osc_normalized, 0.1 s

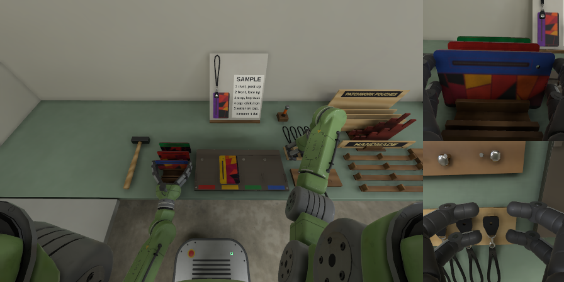R 494 -394 857, 0 0 -100, 1 100 0, 28, tips 18 -22 131, 18 22 130, -18 22 131, -18 -22 131. L 438 167 879, 100 0 1, 0 -100 0, 126, tips 18 77 145, 18 -75 146, -18 -75 146, -18 76 145. Base. Head 0 54. Camera 104 -1 1525, 58 0 -81, 0 -100 0

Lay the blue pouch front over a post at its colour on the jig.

[0.000, 0.000, 0.000, 0.000, 0.000, 0.000, 0.55, 0.000, 0.000, 0.000, 0.000, 0.000, 0.000, 0.000, 0.000, 0.000, 0.000, 0.000, 0.000, 0.000, 0.000, 0.000, 0.000, 0.000, 0.000, -1.00, 0.000, 0.000, 0.000, 0.000, 0.000, 0.000, 0.000, 0.000, 0.000, 0.000, 0.000, 0.000, 0.000, 0.000, 0.000, 0.000, 0.000]
